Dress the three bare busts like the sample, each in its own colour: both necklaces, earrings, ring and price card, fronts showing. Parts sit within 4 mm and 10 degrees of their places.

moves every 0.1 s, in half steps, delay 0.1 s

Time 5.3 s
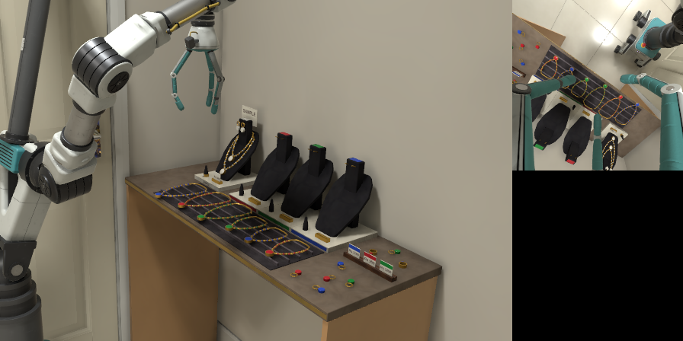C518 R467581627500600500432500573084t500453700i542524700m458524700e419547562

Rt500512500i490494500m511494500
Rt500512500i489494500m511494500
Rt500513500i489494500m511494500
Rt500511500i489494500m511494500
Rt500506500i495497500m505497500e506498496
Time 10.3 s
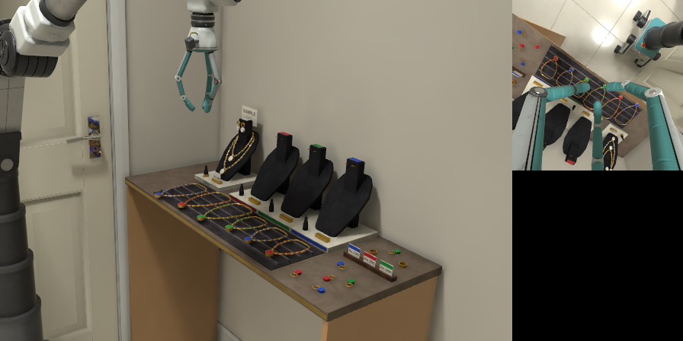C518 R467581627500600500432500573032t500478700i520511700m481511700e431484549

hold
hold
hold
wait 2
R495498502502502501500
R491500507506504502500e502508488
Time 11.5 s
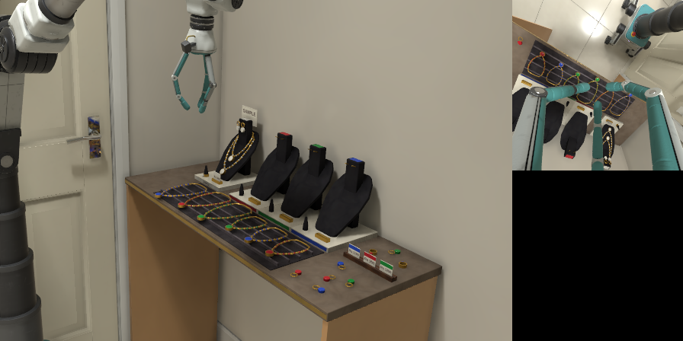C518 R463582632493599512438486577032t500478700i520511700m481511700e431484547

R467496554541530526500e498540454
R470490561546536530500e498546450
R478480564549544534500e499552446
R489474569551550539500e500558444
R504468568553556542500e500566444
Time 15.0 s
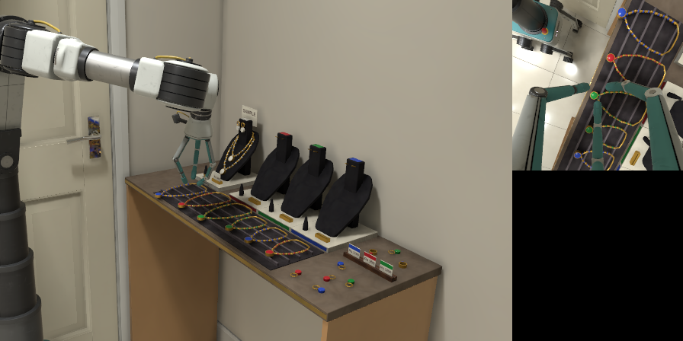C518 R460644663490599513585502553032t500478700i520511700m481511700e461555563

R524480483482488485500
R518482487485492488500
R512486492490494492500
R506492496494496493500
hold
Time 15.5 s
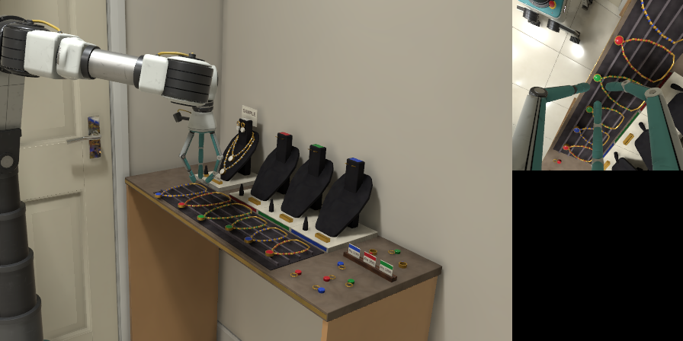C518 R465641659499600501581500559032t500478700i520511700m481511700e463553568

hold
R496496499500500500500
hold
hold
R496506500
R496520500
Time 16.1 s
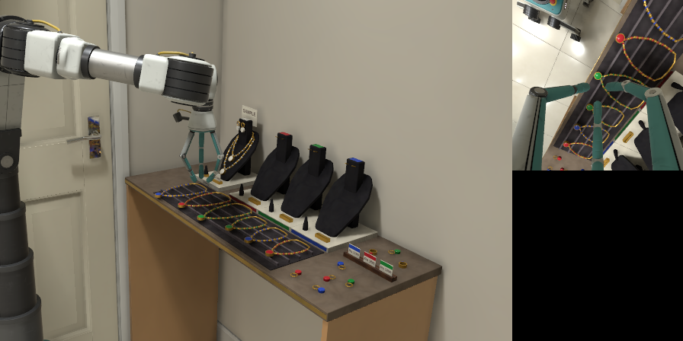C518 R466641659500600500580500560032t500478700i520511700m481511700e463553568

R496546500
R496570500
R496590500
R495596502
R496584500
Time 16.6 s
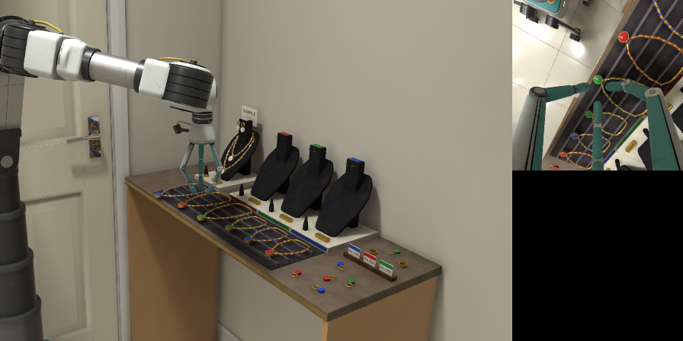C518 R465652659500600500580500560032t500478700i520511700m481511700e463558570

R496566500
R496538499
hold
R497502501
hold
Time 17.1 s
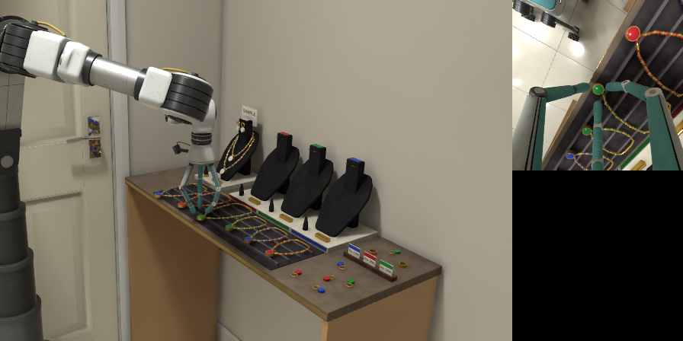C518 R465665659500600500580500560032t500478700i520511700m481511700e462564572

hold
R498512499
R498524499
R498534499
R497530501
R497520501
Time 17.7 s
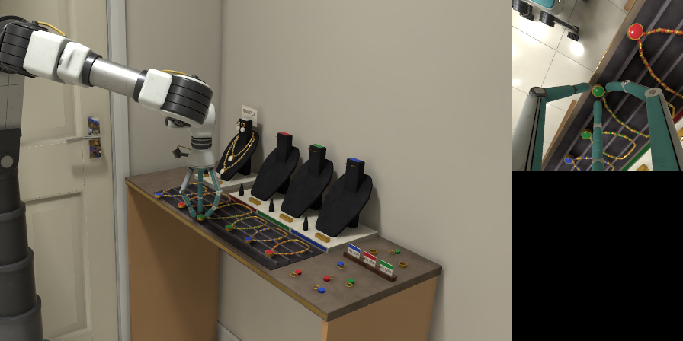C518 R465669659500600500580500560032t500478700i520511700m481511700e462565573

hold
hold
R496498500
hold
Rt500504500i497498500m503498500
Rt500506500i495497500m505497500
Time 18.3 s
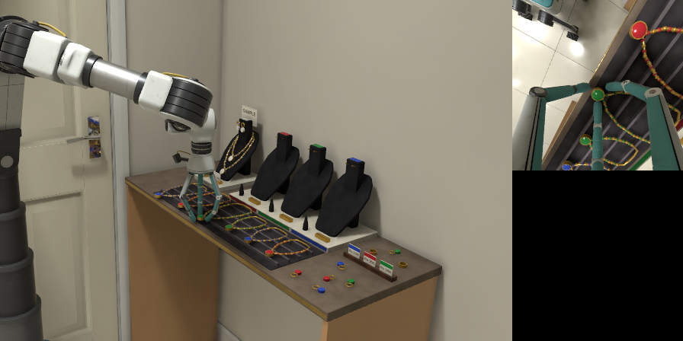C518 R465672659500600500580500560032t500478700i520511700m481511700e462567573

Rt500506500
Rt500506500i495497500m505497500
Rt500501500i499499500m501499500
Rt500507497i490494496m510494496
Rt500514494i482489492m519489492
Rt500520492i476486489m525486489
hold
Rt500518493
R498494499t500517494
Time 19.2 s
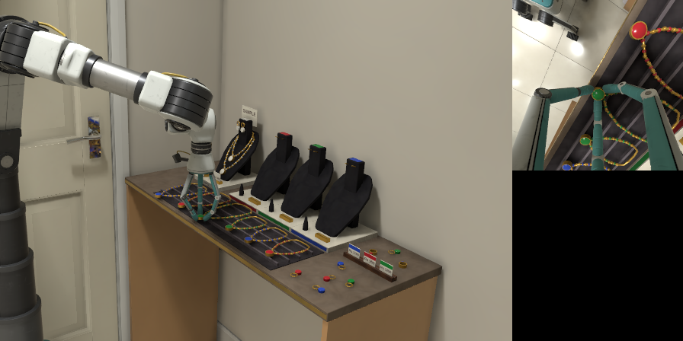C518 R465672659500600500580500560017t500486698i513508699m487508699e462567573

R498476499
R497458501e502478488
R497462501e503478493
R497476501
hold
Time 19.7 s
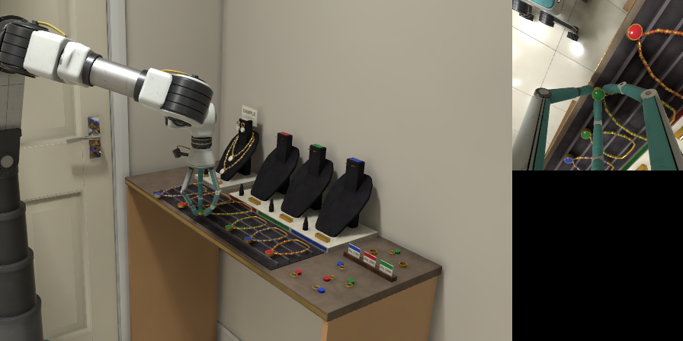C518 R465667659500600500580500560017t500487698i513508699m487508699e462564572

hold
hold
R505478498505500491500
R520460499513498482500
R550446498522498470500
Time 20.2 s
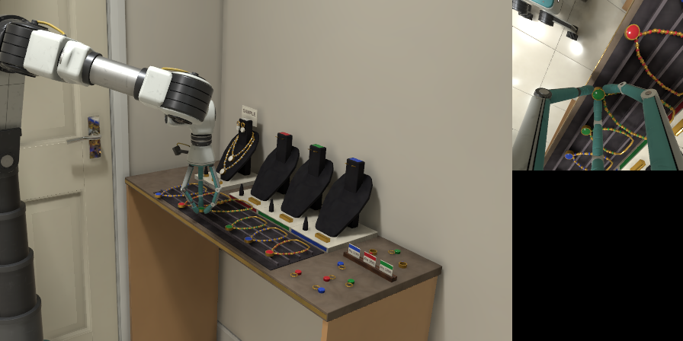C518 R466665659502600502580497560017t500487698i513508699m487508699e462563572

R579446496528498461500
R605450495532498456500
R619452496533498453500
R625454497534498451500i476485489
R627456499534498451500
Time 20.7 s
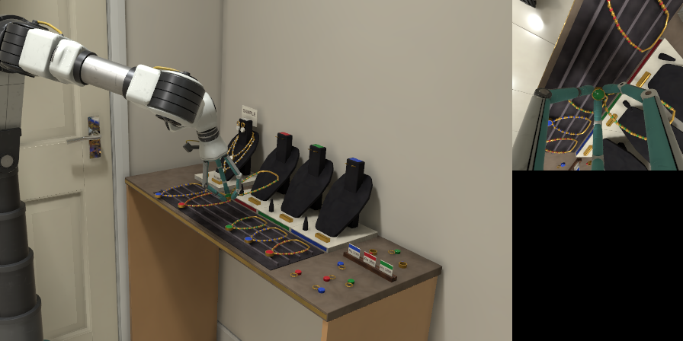C518 R488654660531592523573462556017t500487698i513509699m487508699e459561558

R626458501533498453500
R624460507530498456500
R611466517524500466500e496506494
R596476530516500476500
R585490545510500485500
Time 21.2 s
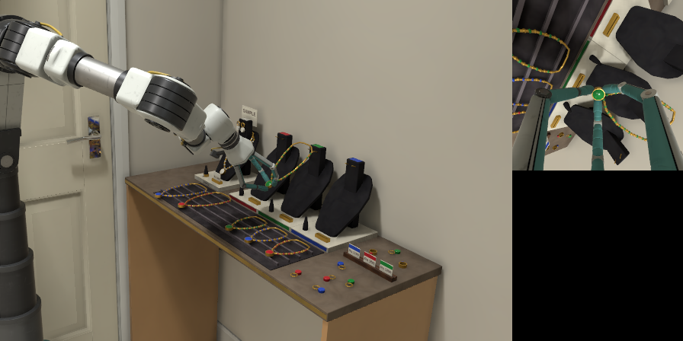C518 R517645663556572541556431545017t500486698i513508699m487508699e455562550

R580508554509500488500
R565530548509500488500
R548548538509500488500
R526562521509500488500
R509570510508500490500e491552522
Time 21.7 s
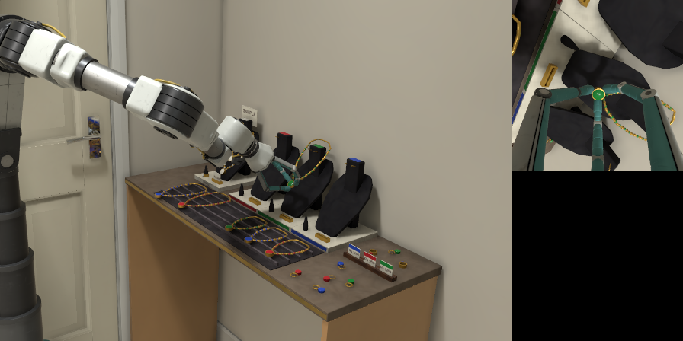C518 R533650673562564546550423540017t500486698i513508699m487508699e458568560

R499570502505500491500
R494560498
R494538500
R496516499501500498500
hold
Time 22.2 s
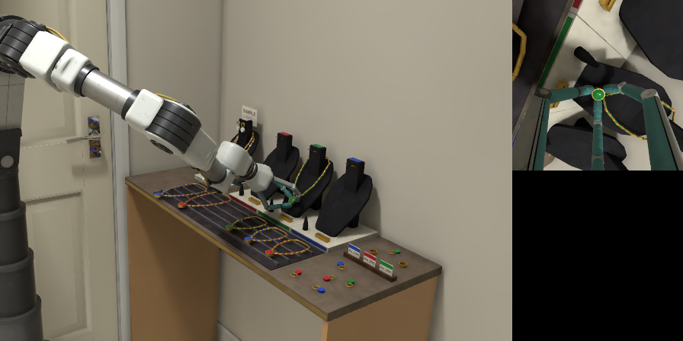C518 R534663674565560547546420538017t500486698i513508699m487508699e456578564

Rt500516495i477484489m524486489
hold
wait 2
R497494501
hold
R497494501
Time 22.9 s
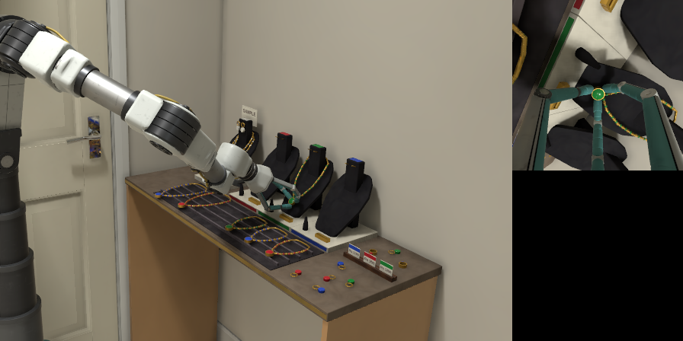C518 R534663674565560548546420538017t500486699i514508699m487508699e455579564

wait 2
R496502499501500503500
R494510498
R493514495500498504500
R493514497
R495508496
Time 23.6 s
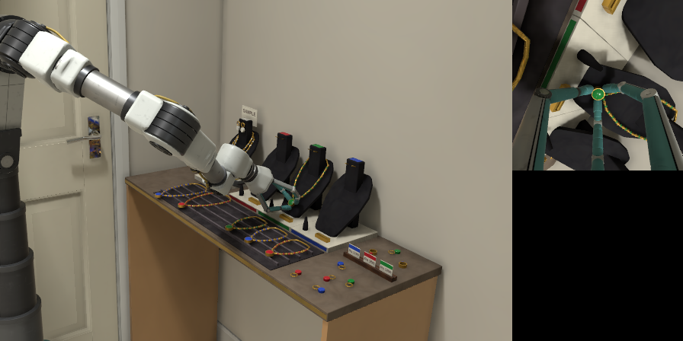C518 R533665674563561548547420538017t500486699i514508699m487508699e455579564

Rt500513496i482489492m518490493
Rt500504499i494496498m506496498
Rt500499500i501500500m499500500
Rt500498500i501500500m499500500
Rt500498500i501501500m499501500
